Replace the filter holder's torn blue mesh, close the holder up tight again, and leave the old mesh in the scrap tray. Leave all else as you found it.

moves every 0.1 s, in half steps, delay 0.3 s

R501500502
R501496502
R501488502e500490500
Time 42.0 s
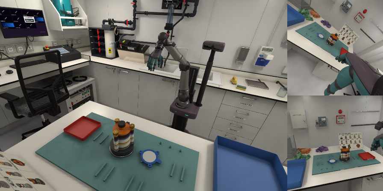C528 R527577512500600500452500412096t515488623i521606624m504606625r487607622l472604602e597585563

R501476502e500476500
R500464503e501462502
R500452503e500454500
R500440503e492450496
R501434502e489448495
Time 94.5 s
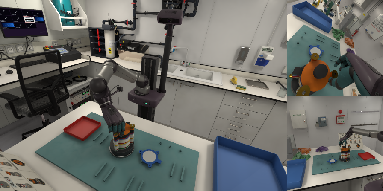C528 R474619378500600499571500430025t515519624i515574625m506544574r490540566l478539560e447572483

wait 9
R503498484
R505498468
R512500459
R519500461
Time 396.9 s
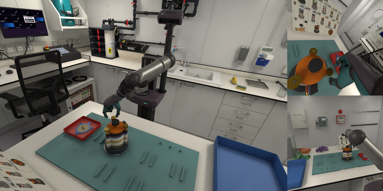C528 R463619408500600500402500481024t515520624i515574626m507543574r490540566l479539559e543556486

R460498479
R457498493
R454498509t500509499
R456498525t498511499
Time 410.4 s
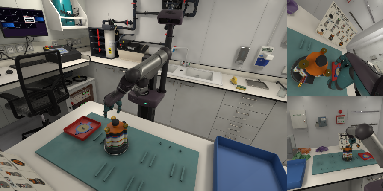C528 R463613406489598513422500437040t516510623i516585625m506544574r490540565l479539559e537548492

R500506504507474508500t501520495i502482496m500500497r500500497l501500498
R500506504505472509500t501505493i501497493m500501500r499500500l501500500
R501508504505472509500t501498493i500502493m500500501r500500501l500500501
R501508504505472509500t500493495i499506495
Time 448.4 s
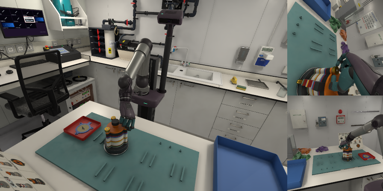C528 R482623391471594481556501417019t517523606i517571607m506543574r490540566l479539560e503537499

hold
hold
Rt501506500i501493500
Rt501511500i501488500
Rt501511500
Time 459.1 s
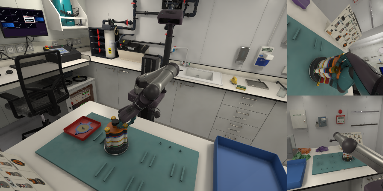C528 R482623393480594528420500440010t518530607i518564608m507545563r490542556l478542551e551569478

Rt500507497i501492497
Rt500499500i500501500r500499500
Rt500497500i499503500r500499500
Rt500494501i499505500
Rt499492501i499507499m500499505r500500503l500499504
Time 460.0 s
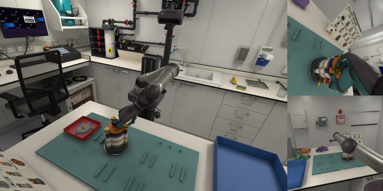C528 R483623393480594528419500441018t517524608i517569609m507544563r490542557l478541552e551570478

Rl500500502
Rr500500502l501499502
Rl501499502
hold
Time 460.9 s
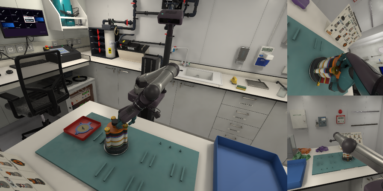C528 R482623393479594528420500440020t516522607i517572608m507544574r490540566l479539559e551570478

R500500504500400500500
R501500504500394500500
R500500504497396499500
R499498503497398499500
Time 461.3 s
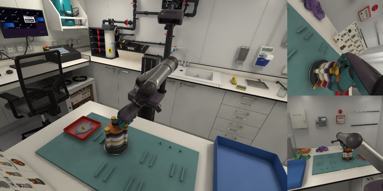C528 R482623392471594519448501415020t516522607i517572608m507544574r490540566l479539559e548561485

R499496503496402500500
R499492503496406500500e347454530
R499488503496412500500i500499500
R498488501497422499500
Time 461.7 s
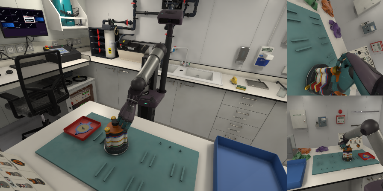C528 R482625392466594501503502400020t516522607i517572608m507544574r490540566l479539559e528543495

R498490501497438497500
R498494501497462497500
hold
hold
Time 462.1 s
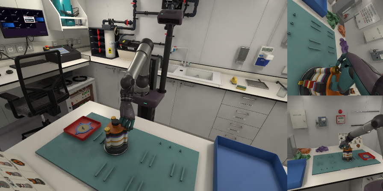C528 R482624391469594484549501413020t516522607i517571608m507544574r490540566l479539559e506537499

hold
hold
hold
hold
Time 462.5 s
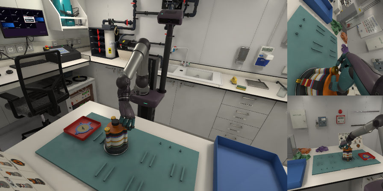C528 R482623391472594479559500419020t516522607i517571608m507544574r490540566l479539559e500537499

Rt501510500i501489500
Rt501512500i501488500
Ri501492500
Rt501504499i501496498
Rt501510493i503486491m500500498r500500498l500501498
Rt502519488i505477484m500500497r500500497l500500497
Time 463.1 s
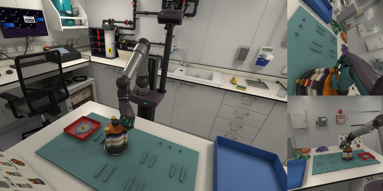C528 R482623391472594479559500419011t517528607i517565609m507544574r490540566l479539559e500537499

R499498503500508500500t503523486i506475482m500500497
R500498504500522500500t504525486i506474482m500500497r500500497l501500498
R500498504500536500500t504526485i506473482m500500497r500500497l501501498
R500498504500546500500m500500497l501501498
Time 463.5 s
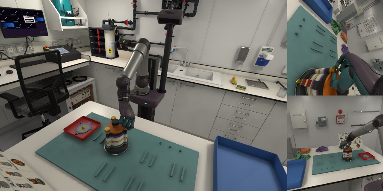C528 R482623391472594479559500419010t517529606i518564608m507544572r490541564l479539558e500537499

R501498504500548500500m500500497r500500497l500500498
R501498504500550500500m500500497l500500498
R501498504500550500500
R501498504500550500500t503525485m500500497r500501498l500501498
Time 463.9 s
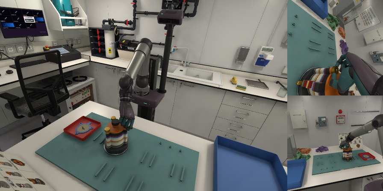C528 R482623391469594485545500411009t518530606i518564608m507544569r490540561l479540555e505537499

R501498504498550501500e592526484
R501498502498550501500
R501498502499552503500m500501498r499501498l500501499
R501498502501552502500
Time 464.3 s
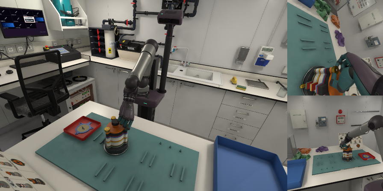C528 R482623392467594494519500402009t518530606i518564608m507544565r490541559l479540553e515538498

R501498502501552502500
R501498502500550500500
R501498502498550501500
R501498502498550501500
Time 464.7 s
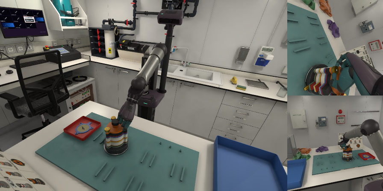C528 R482623392466594503490500400010t517530606i518564608m507545563r490542556l478541551e530544495

R501498502501552502500
R501498502501552502500
R501498502501550502500
R501498502500550500500
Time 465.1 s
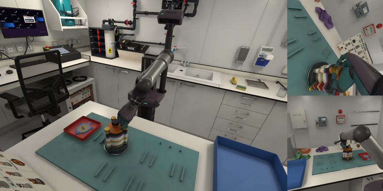C528 R482623392468594513463500407010t517530606i518564608m507545562r490542556l478542551e542552490

R500498500500550500500
R500498500500552500500
R500498500500544500500t503524485r500501500
R500498500500528500500
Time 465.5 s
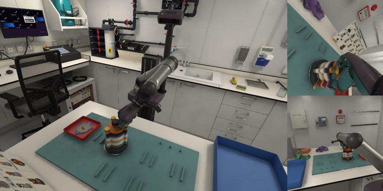C528 R482623393473594521438500421010t517530606i518564608m507545562r490542556l478542551e549561485

R500498500500514500500
hold
hold
hold
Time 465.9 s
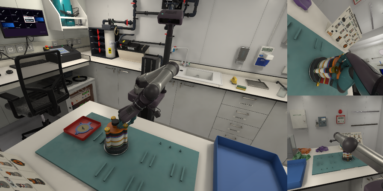C528 R482623393479594527421500439010t517530607i518564608m507545562r490542556l478542551e550568479

Rt502520490i505477486
Rt501508497i502490496
Rt500499500i500501500
Rt500497500i500503500
Rt500495499i499505499
R499500503t500492499i499508499m500499505r500499504l501498502
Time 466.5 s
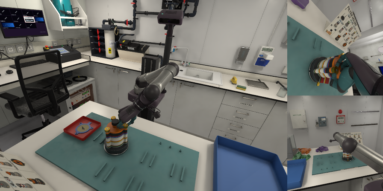C528 R482623393479594528419500441010t517529607i518564609m507545562r490543556l478542551e550569478

Ri499506499m500498507l501498506
Rt500498500i500503500m500499509r500497504l500499504
Rr500499505l500499503
Ri500499500m500500504r500499505l500500502
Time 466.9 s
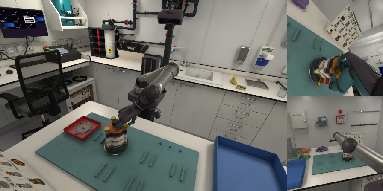C528 R483623393479594528419500441020t517522606i517571608m507544565r490542558l479540552e550569478

Rm500500503r500501503
Rr500500502l500500502
hold
Rr500500501l500500502
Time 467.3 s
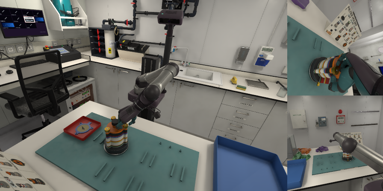C528 R482623393480594528419500441021t517522606i517572608m507543573r490540564l478539557e550569478

R499496503r500500501
R499482503l501500501
R497464503500496500500
R492448501500476500500e491468521
R487440499500448500500
R481450494500420500500
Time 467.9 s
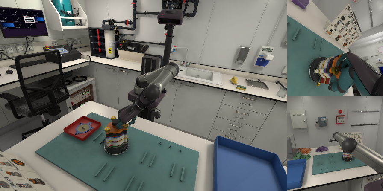C528 R482623393480594528419500441021t517522606i517572608m507543574r490540566l478539559e550569478

R476468492500400500500
R471486492499390498500
R469496490497386499500
R469496492497388499500
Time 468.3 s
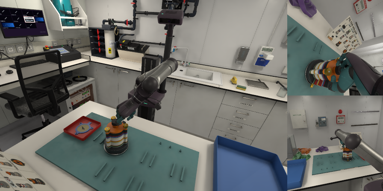C528 R481615392474594523435501424021t517522606i517572608m507543574r490540566l479539560e547560484

R471494492496392500500e339436539
R472490493496392500500e350462520
R471490492496392500500e363486500
R468490489495388498500e375506479
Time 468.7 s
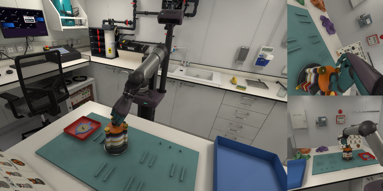C528 R475614389466594505492502400021t517522606i517572608m507543574r490540566l479539560e526543493

R465492487495384498500e384526454
R463494486496382495500
R461494487496382495500
R459498488499384496500
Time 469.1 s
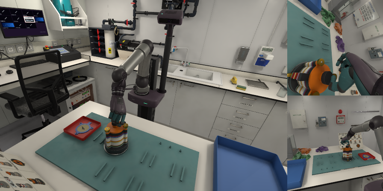C528 R471613387469594485550503414021t517522606i517572608m507543574r490540566l479539560e503539495

R459502488499386496500
R462512491501400497500
R473528495501428497500
R484534502501458497500
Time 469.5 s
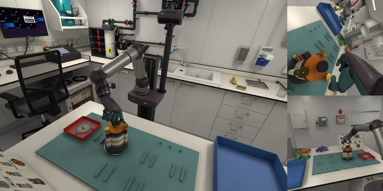C528 R466612383486594468593501463021t517522606i517572608m507543574r490540566l479539560e486547484

R493526505
hold
hold
R499502503
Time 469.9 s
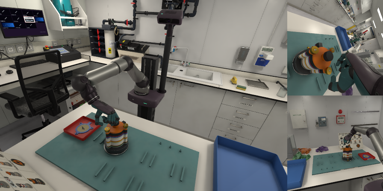C528 R462616381502594465600501508021t517522606i517572608m507543574r490540566l479539560e474563472

hold
hold
hold
R501510502
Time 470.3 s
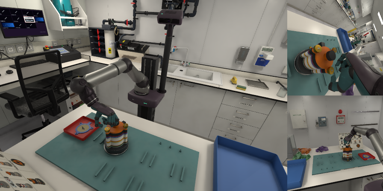C528 R461617382504594466599500511021t517522606i517572608m507543574r490540566l479539560e473564471

R501522502t500501500i500499500
R501530502
R500532500
R501522502
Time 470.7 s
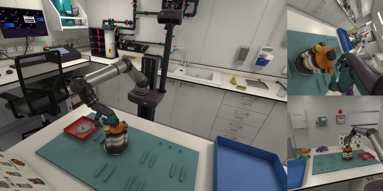C528 R461618382504594466599500511021t517522606i517572608m507543574r490540566l479539560e473564471

R501512502501500502500
hold
Rt501505500i501494500
R499498503500500500500t500511500i501488500
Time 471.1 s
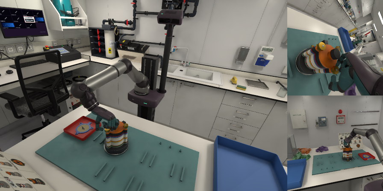C528 R462623381504594466599500511019t517523606i517571608m507543574r490540566l479539560e473565470

Rt500511500i501489500
Rt500507500i500499500
Rt500505496i502491494m500500498r500500498l500500499
Rt502515490i505481486m500500497r500500497l500500497
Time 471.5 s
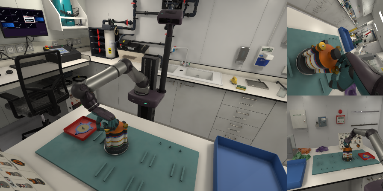C528 R462623381503594466599500511010t517529607i517565609m507543574r490540566l479539560e473565470

R501500502500502500500t503522485i506474481m500500497
R500496504500516500500t503523487i506476484m500500497r500500497l501500497
R498494505500530500500t503525487i506474484m500500497r500500497l501501498e523466521
R498494507500542500500m500500497l501501498
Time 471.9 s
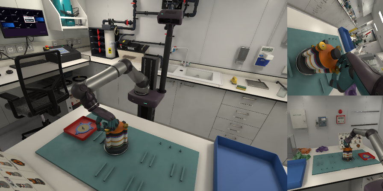C528 R462624381503594466599500511009t518530606i518564607m507543572r490540564l479539558e473565470

R498494507500548500500i506474483m500500497r500500497l500500498
R498496507498550501500t503525485m500500497l500500498
R498496507498550501500
R498496507498552501500m500500497r500501497l500501498
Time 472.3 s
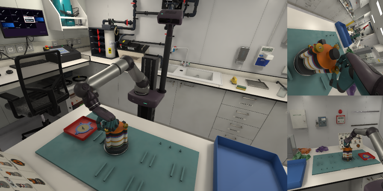C528 R462624381498594466600500495008t518530606i518563608m507543568r490540561l479540555e475561472

R500496506500552500500
R500496506500552500500t503524486m500501498l500501498
R500496504500550500500
R500496504500550500500t503523486m500501499r499501499l500501499
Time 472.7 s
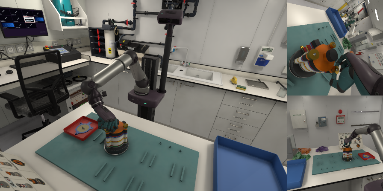C528 R461624381488594468594500466008t518531606i518564608m507543565r490540558l479540552e480553478

R500496504500550500500
R500496506498550501500i505475483m500501499r500502499e546478519
R500496506498550501500
R502496506498550501500
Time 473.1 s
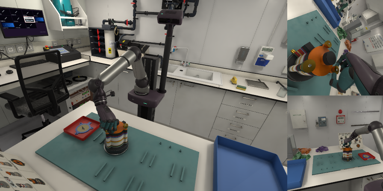C528 R460624381480594473581500441009t518531606i518564608m507545563r490541556l478542551e486548483

R502496506500550500500
R502496506500550500500
R501496504500550500500t502522487
R501496504500552500500
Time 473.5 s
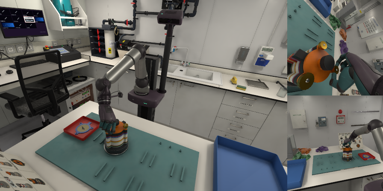C528 R460624382473594479561500421009t518531606i519564608m507545563r490543556l478542551e493545486

R501496504500552500500
R501496504501550502500i504476484
R503496503501548502500
R503496503501534502500
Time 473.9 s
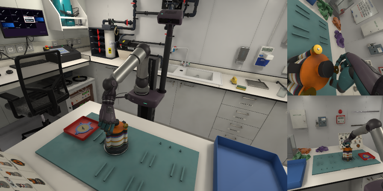C528 R460624382469594488536500407009t518530606i519564608m507545563r490543556l478542551e501543487

hold
hold
hold
hold
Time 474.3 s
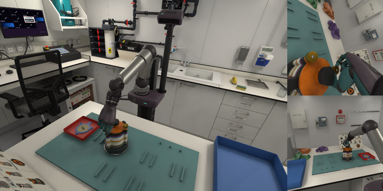C528 R460624383466594496513501401009t518530606i518563608m507545563r490543556l478542551e510545485

hold
Rt501512494i502486493
Rt500501500i500499500
Rt500498500i500502500
Rt500495501i500504500
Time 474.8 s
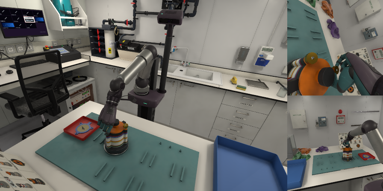C528 R460624383466594497511501401009t518530606i518563608m507545563r490543556l478542551e511545485

Rt499492499i499507499m500499503r500499502l500499501
R499500503t499492499i499507499m500499506r500497503l501497503
Rt499496499i499504499r500498506l500499504
Rt500500499m500500506r500499504l500499503
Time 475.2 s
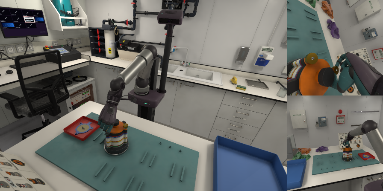C528 R460623383466594497512501401013t518528607i518566609m507545563r490543556l478542551e512545485

Rt500502500i500499500m500500505r500500503l500500506
Rm500499505r500500502
Rr500500502
Rr500500502
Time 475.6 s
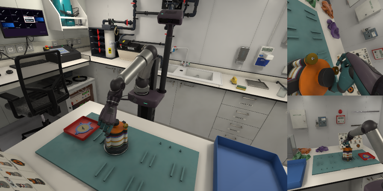C528 R460623383466594497512501401023t517521606i517572608m507544569r490540561l478540554e512545485

Rr500500502
Rr500500502
R499498503500490500500r500500502
R500498504500472500500l501499500
R500498504499448498500e433488510
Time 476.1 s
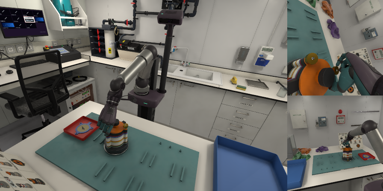C528 R460623383466594497512501401020t517523606i517572608m507543574r490540564l478540559e512545485

R500498504499422498500
R500496504497406499500
R499496503497396499500
R499494503497392499500
